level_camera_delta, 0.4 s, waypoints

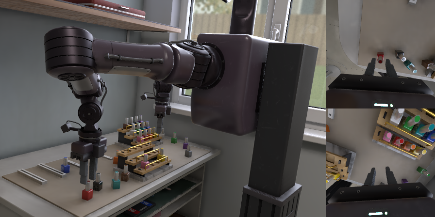R 15 351 1383, 0 100 0, 10 0 99, 29. L -194 395 884, 0 100 0, 44 0 90, 29. Base. Camera 470, 2 18 98, 100 -9 0

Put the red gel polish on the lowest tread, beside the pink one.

R500500500500500500500 L499522500500499500480 B500500500
